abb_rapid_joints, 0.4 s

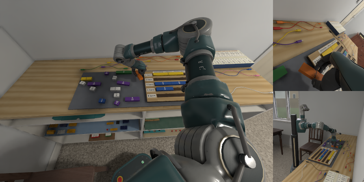R joints 105 45 -124 91 -105 97 -39, 548 -330 61, -1 -4 -100, -11 -99 4, 21, tips 16 29 124, 24 65 125, 7 64 125, -10 40 60, -21 40 54. Torso joints 605. Base. Head -32 52. Camera 118 -44 539, 52 -32 -79, -53 -85 0
MoveAbsJ [104.6,44.8,-124.1,91.1,-104.8,96.9,-38.8], vmax, fine, tool0;
g_MoveTo 20.7;
Set_thumb [15.7,29.1,124.1];
Set_index [23.9,65.4,124.7];
Set_middle [6.6,64.4,125.2];
Set_ring [-9.5,39.9,60.3];
Set_little [-20.7,40.0,54.3];
Set_torso [605.1];
Set_base [0.0,0.0,0.0];
Set_head [-32.0,52.1];

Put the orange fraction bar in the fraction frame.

MoveAbsJ [110.5,57.2,-127.9,109.6,-115.7,93.6,-45.7], vmax, fine, tool0;
g_MoveTo 6.1;
Set_thumb [17.4,49.1,117.6];
Set_index [22.6,56.2,122.1];
Set_middle [5.9,52.8,120.4];
Set_ring [-9.6,39.9,58.1];
Set_little [-21.1,40.9,51.6];
